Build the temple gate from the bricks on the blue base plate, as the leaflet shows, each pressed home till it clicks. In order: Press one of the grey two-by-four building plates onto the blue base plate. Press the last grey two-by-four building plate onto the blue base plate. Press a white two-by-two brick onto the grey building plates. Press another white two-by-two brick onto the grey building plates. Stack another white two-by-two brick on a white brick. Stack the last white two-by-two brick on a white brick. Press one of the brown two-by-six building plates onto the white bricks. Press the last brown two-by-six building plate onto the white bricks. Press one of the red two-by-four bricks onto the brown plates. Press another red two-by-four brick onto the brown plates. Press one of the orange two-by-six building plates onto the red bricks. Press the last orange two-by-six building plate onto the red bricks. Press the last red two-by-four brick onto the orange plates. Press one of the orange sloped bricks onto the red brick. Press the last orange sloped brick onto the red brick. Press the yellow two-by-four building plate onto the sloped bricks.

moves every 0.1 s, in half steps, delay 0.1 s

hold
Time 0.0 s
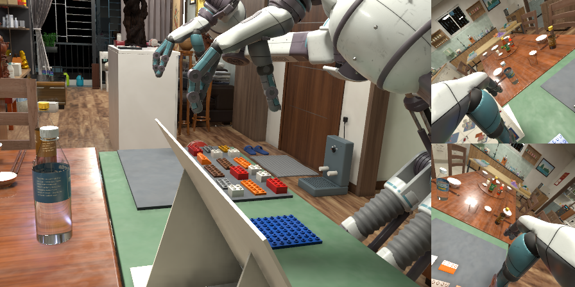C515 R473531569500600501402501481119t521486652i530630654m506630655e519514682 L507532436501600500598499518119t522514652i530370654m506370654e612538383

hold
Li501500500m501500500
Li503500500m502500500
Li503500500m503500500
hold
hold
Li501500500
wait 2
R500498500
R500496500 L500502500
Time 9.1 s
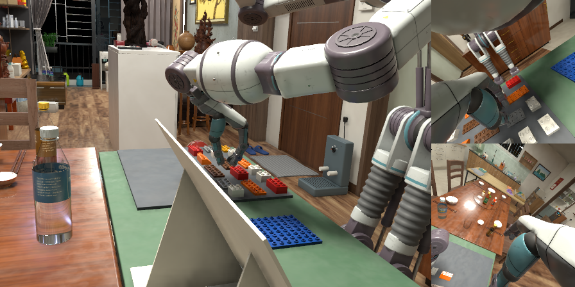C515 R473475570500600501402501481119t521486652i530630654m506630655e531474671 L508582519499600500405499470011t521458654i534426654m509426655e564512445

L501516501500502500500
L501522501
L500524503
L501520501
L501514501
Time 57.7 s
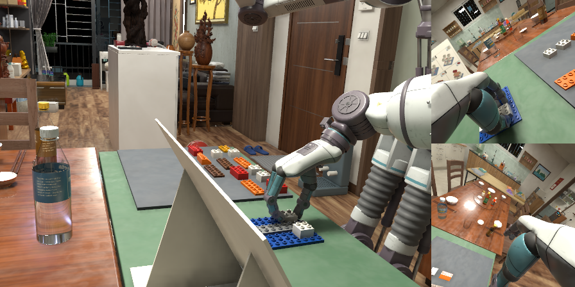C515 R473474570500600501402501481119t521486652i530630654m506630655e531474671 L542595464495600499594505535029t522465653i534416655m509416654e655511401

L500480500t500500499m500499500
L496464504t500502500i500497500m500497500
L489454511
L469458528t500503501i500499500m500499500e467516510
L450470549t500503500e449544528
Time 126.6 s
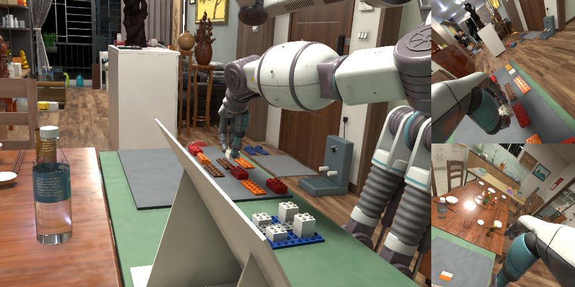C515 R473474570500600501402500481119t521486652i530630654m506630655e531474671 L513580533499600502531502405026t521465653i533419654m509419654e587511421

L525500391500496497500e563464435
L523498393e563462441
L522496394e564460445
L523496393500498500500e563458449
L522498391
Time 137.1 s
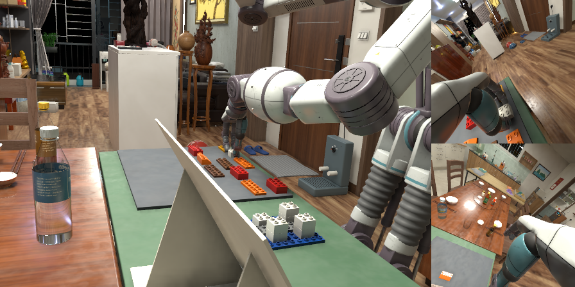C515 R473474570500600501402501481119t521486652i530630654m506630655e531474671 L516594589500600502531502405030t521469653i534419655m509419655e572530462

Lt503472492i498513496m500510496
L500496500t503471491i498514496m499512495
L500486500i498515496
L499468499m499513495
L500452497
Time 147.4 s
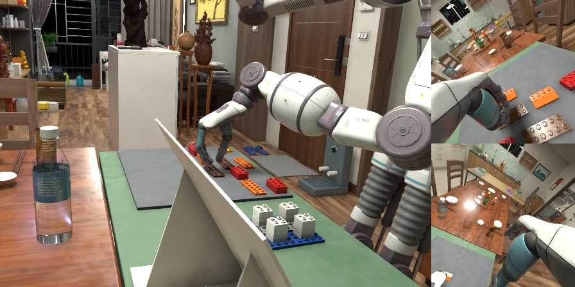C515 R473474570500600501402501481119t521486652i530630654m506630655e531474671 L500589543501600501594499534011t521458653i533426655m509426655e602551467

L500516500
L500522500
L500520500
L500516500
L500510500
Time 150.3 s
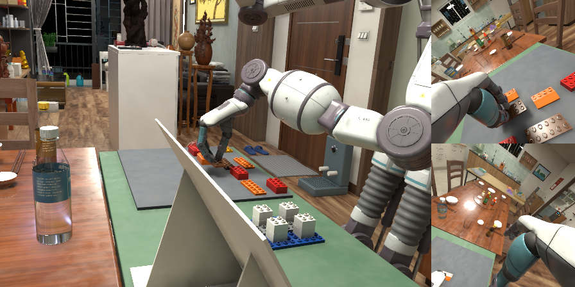C515 R473474570500600501402501481119t521486652i530630654m506630655e531474671 L500586542501600501594499534003t521454653i534433654m509429655e602551466

hold
hold
L503490497
L507480490
L516474470
L526474449e520490452
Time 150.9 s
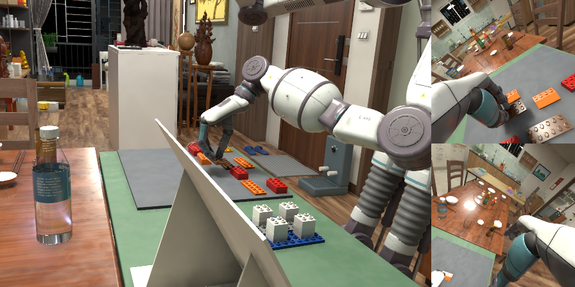C515 R473474570500600501402501481119t521486652i530630654m506630655e531474671 L501583541501600501594499534003t521454653i534433654m509429655e602551465

L537480424e537488432
L546484410e553484420
L552492401e564482414
L550492400e566476413
L550496400500498497500e570470414
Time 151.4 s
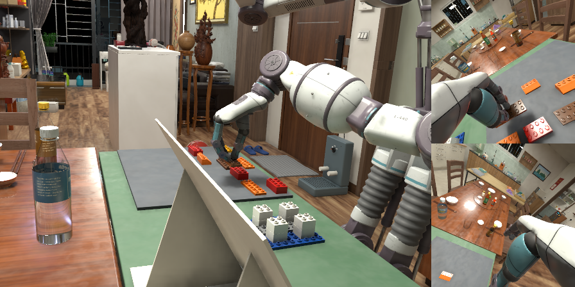C515 R473474569500600501402500481119t521486652i530630654m506630655e531474671 L512579519501600501594499534003t521454653i534433654m509429655e613547448

L550494400e570462414
L550492400e573456414
L553498400e576450414
L552496401e576442414
L550492400501498501500e575432417
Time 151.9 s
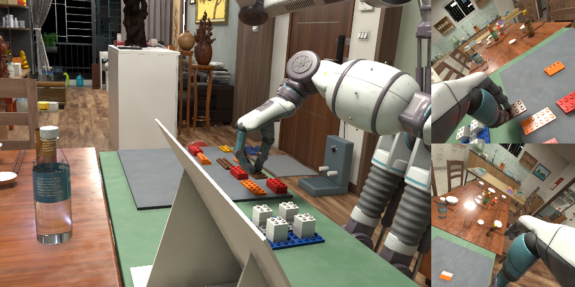C515 R473475570500600501402501481119t521486652i530630654m506630655e531474671 L525578493501600501594498535003t521454653i534433654m509429655e632537425

L553494400
L550496400
L547494403
L547498408
L543506421e550412445
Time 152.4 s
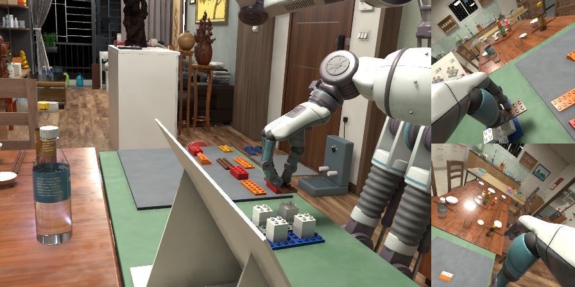C515 R473474570500600501402500481119t521486652i530630654m506630655e531474671 L538576468501600502593498536003t521454653i534433654m509429655e652517405

L534516435e537426458
L521526456
L510528476
L503524492
L500516497
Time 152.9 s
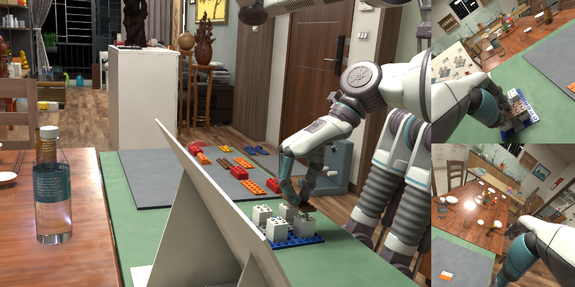C515 R473474570500600501402501481119t521486652i530630654m506630655e531474671 L545581455501600502593498536003t521454653i534433654m509429655e661502396

L500508500
hold
hold
hold
L500502500501500501500
L500502497
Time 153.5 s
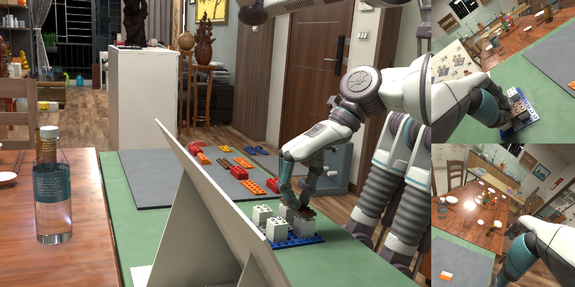C515 R473474570500600501402501481119t521486652i530630654m506630655e531474671 L545583455501600502593498536003t521454653i534433654m509429655e661503397

L500502497
L499502499
L500504500
L500506500
L500510500
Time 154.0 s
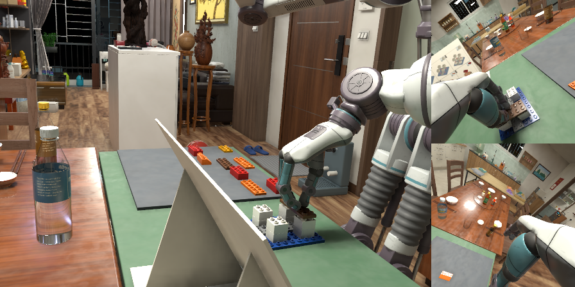C515 R473474570500600501402501481119t521486652i530630654m506630655e531474671 L545583455501600503593499536003t521454653i534433654m509429655e662503397

L500514500
L500522500
L501530499
L503536500
L503534500
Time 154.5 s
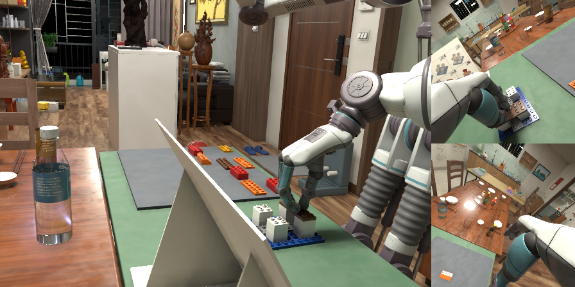C515 R473474570500600501402500481119t521486652i530630654m506630655e531474671 L545585455500600503593499536003t521455653i534433654m509430654e662504397

L503536500
L503534500
L503520500
L503506500
L501504501500500500500
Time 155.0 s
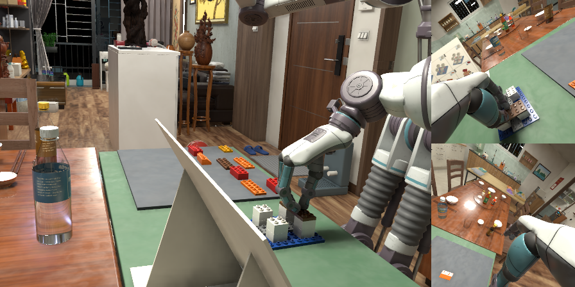C515 R473475570501600501402501481119t521486652i530630654m506630655e531474671 L545585455500600503593499536003t521454653i534433654m509430654e662504397

hold
hold
L500504500
Li498506498m499508497
L500502500t502489497i498503499m499505498
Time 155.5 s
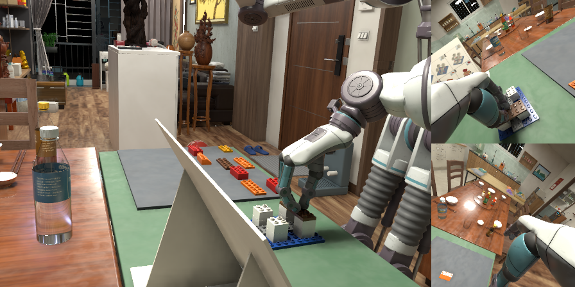C515 R473474570500600501402500481119t521486652i530630654m506630655e531474671 L545585455500600503593499536003t521454653i534433654m509429654e662504397

Lt501497499i500497500m500500499
Lt501503500i500494500m500497500
L501500501t501504500i500493500m500497500
L501498501t501505500m500497500
L500498500t501505500i500498500
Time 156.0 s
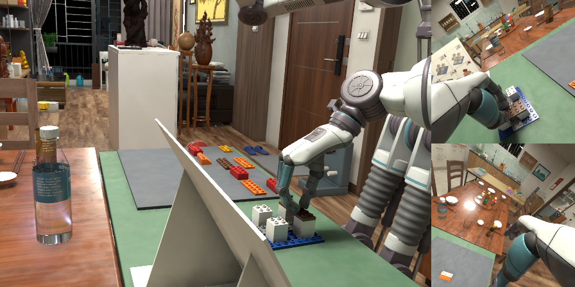C515 R473474570500600501402500481119t521486652i530630654m506630655e531474671 L545584455500600503593499536009t521456653i533427654m509427655e662504397

L500492500t500501500
L500486503
L496476518
L487472538
L477478568e464556529
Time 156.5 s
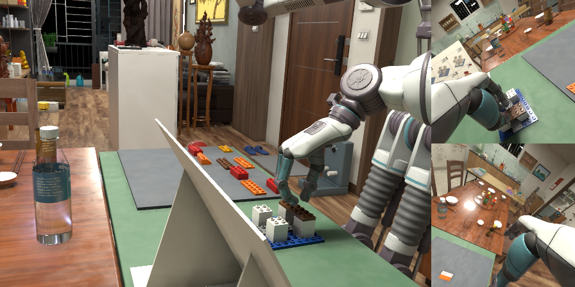C515 R473474569500600501402500481119t521486652i530630654m506630655e531474671 L544581457500600503593499536013t521458653i533426654m509425654e662504397

L471490587
L467496600
L465502604499502499500
L465504604e436586575
L464504603499502499500e433576575
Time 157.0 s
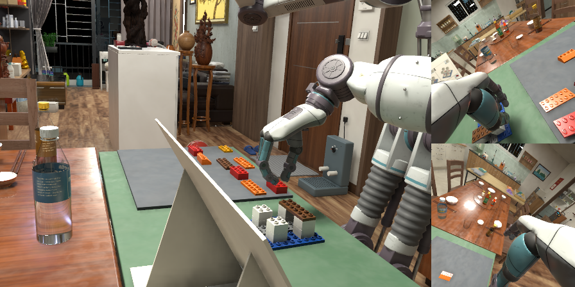C515 R473474570500600501402501481119t521486652i530630654m506630655e531474670 L536578481500600503594499535012t521458653i533426654m509425654e650524410

L464504603e433570577
L465506604500502500500
L465504604
L465504604500502500500
L465504604499502499500e433542583
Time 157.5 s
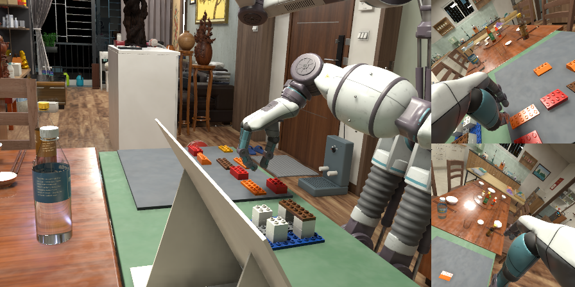C515 R473474570500600501402501481119t521486652i530630654m506630655e531474671 L527579508501600502594498534012t521458653i533426654m509425654e633542431

L467504603499502499500e433534583
L464502603e437530584
L465504604500502500500e443528587
L465504604e443522587
L464504603499502501500e446518587
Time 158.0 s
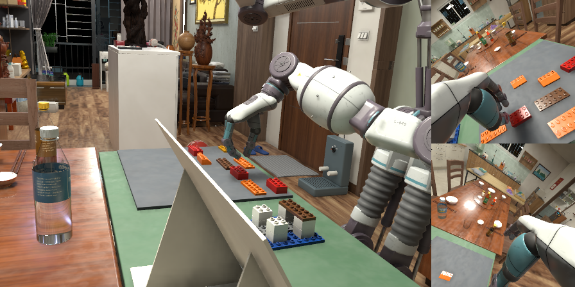C515 R473474570500600501402501481119t521486652i530630654m506630655e531474671 L518580535502600501595498532012t521458653i533426654m509425654e616551454

L468506599500502500500e450512583
L470508592500502500500
L474514576
L480520562
L488528540501502501500
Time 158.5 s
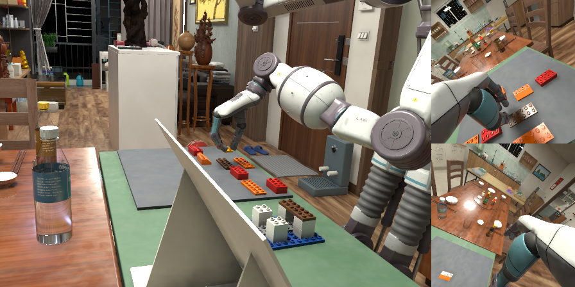C515 R473474570500600501402501481119t521486652i530630654m506630655e531474671 L510583558502600500595498531012t521458653i533426654m509425654e604554476

L493528521
L499524504
L500514500
hold
hold
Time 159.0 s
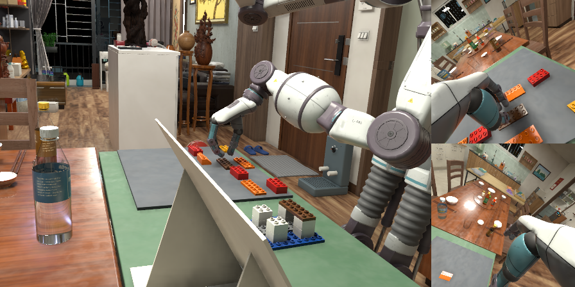C515 R473474569500600501402501481119t521486652i530630654m506630655e531474671 L508588562502600501595498530012t521458653i533426654m509425654e603555480

hold
L503500497
L506502494
L506506494e500498489
L503512497
L499518499
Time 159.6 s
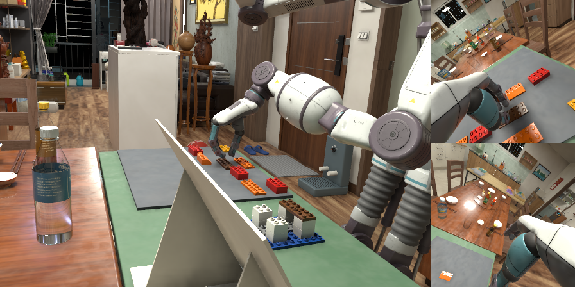C515 R473474570500600501402501481119t521486652i530630654m506630655e531474671 L509589562501600501595499530012t521458653i533426654m509425654e604555479

L500522500
L500518500
L500514500
L500510500
L500508500
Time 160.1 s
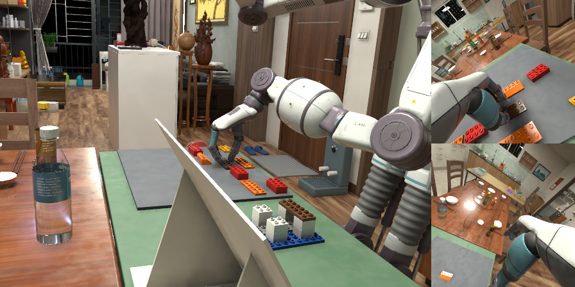C515 R473474570500600501402501481119t521486652i530630654m506630655e531474671 L509593561501600501595498530012t521458653i533426654m509425654e605556479

hold
hold
Lt500498500i500501500m500501500
Lt500495500i500504500m500505500
hold
Lt500495500i500504500m500505500
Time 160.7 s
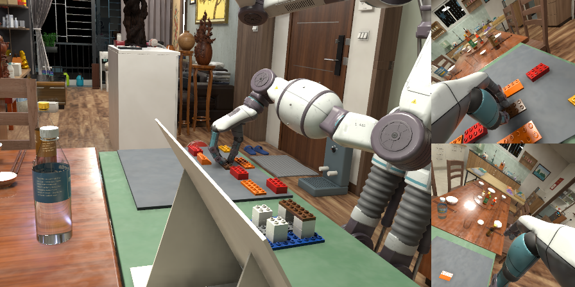C515 R473474570500600501402501481119t521486652i530630654m506630655e531474671 L509594562501600501595498530009t521457653i534428654m509428655e605556479

Lt500495499i500504500m500500499
Lt500495500i500504500m500499499
Lt500499500i500505500
Lt500497499i500501500m500503500
Lt501492497i499503499m500505499
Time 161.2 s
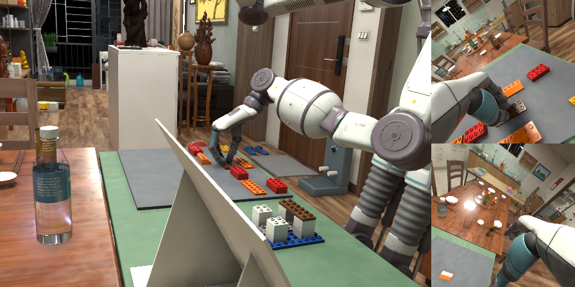C515 R473474570500600501402501481119t521486652i530630654m506630655e531474671 L509594561501600501595499531003t521453654i534433655m509428654e605556479

Lt501486495i498505497m499507497
Lt502485495m499507497
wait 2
L501500499
L501494499
L500486500
L500478500
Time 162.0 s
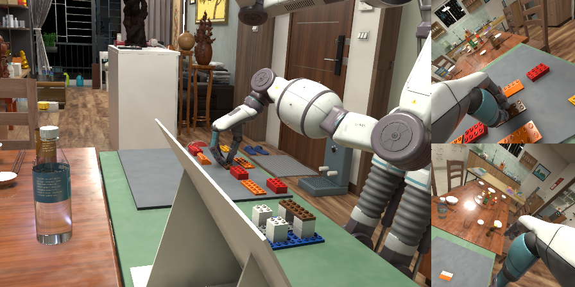C515 R473475570500600501402501481119t521486652i530630654m506630655e531474671 L509593561501600501595498530003t521453653i533432654m509428655e605556479

L500474500
L500472500
L499476501
L500484500
hold
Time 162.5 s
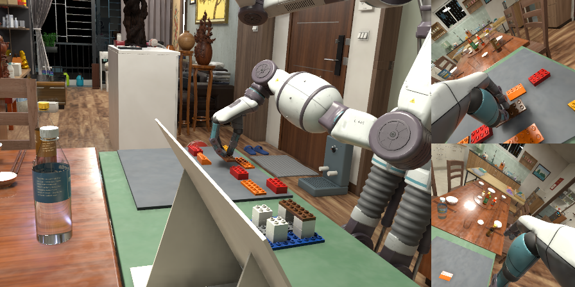C515 R473474570500600501402500481119t521486652i530630654m506630655e531474671 L509587561501600501595499530003t521453653i533432654m509429655e604555479

hold
hold
L500490497
L501482490e493494487
L506474472
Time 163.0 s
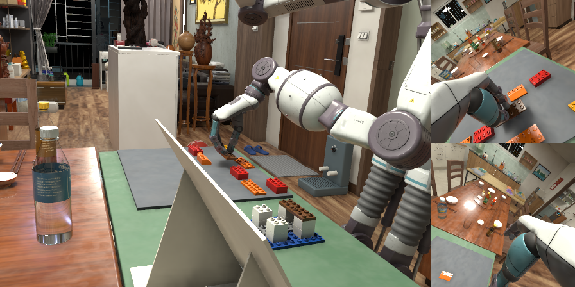C515 R473474570500600501402501481119t521486652i530630654m506630655e531474671 L509585561501600501595498530003t521453653i533432654m509429655e604555479

L509474449
L516480425
L518486407e530490422
L519490397e536484414
L518492393499498499500e542482414
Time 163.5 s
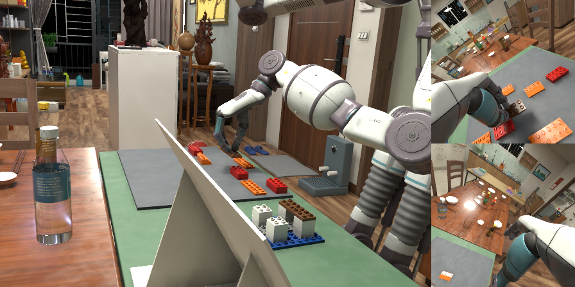C515 R473474570500600501402501481119t521486652i530630654m506630655e531474671 L513579544501600501595499530003t521453653i533432654m509429655e607553466

L520496393e546478415
L520498393e549476415
L519496394500498500500e550472414
L519494394e550466417
L520494393500498500500e551460418
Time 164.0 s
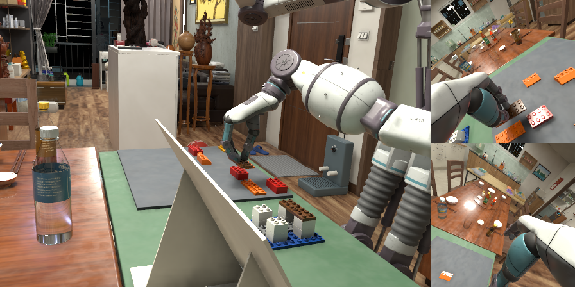C515 R473474570500600501402501481119t521486652i530630654m506630655e531474671 L518578516501600501595499532003t521453653i533432654m509429655e620547444

L520494393e553456420
L522496394e553452423
L519494394499498499500e553448425
L519494394e554442427
L519494394500498500500e554438427
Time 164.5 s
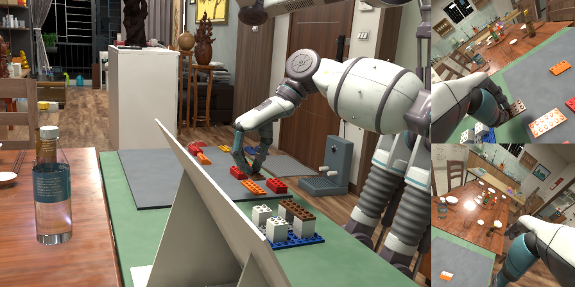C515 R473474570500600501402500481119t521486652i530630654m506630655e531474671 L523576488501600500594499533003t521453653i533432654m509429655e633536423

L520498393e554434430
L519496394500498500500e553430434
L516494397500498500500
L519502405
L517512421500498500500
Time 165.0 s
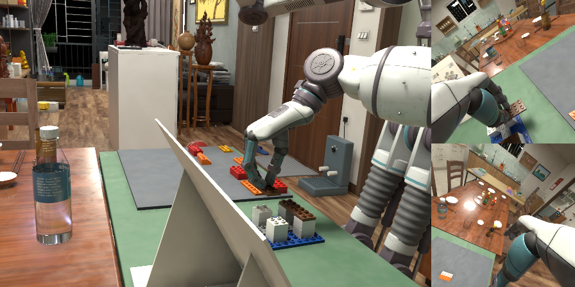C515 R473474570500600501402500481119t521486652i530630654m506630655e531474671 L528576461502600501594498534003t521453653i533432654m509429655e647518406

L512518438
L504526462
L502530482
L501524496
L501514499
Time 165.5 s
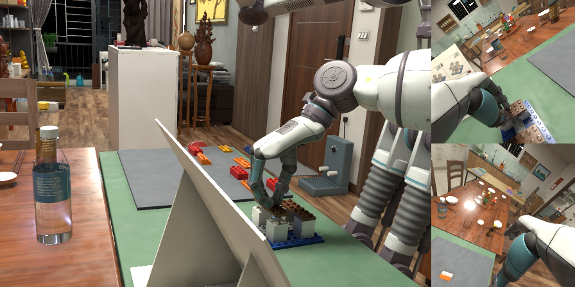C515 R473474570500600501402501481119t521486652i530630654m506630655e531474671 L530581449502600501594498535003t521453653i533432654m509429655e654510400

hold
L500502500
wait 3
L497502500
L499504499
L500504500
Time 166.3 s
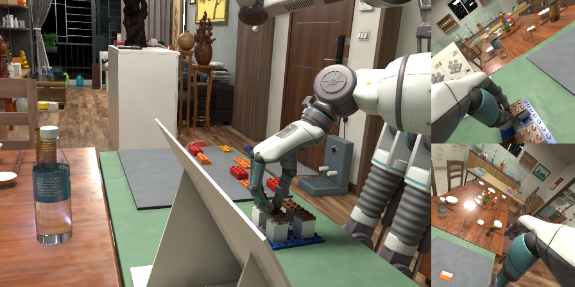C515 R473474570500600501402501481119t521486652i530630654m506630655e531474671 L530583449501600501594498535003t521453653i533432654m509429655e654511401

L500504500
L500504500
L500510500
L500514500
L501522499
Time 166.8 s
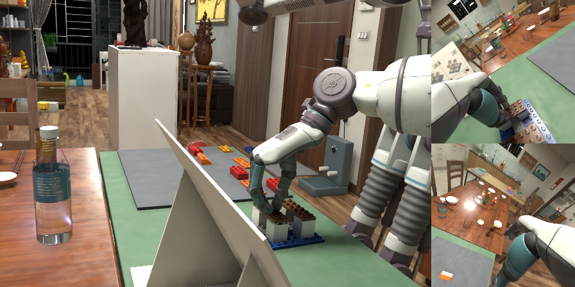C515 R473474570500600501402500481119t521486652i530630654m506630655e531474671 L530584449501600501594499535003t521453653i533432654m509429655e654512401

L501532499
L503534500
L503534500
L503536500
L503532500e500508503
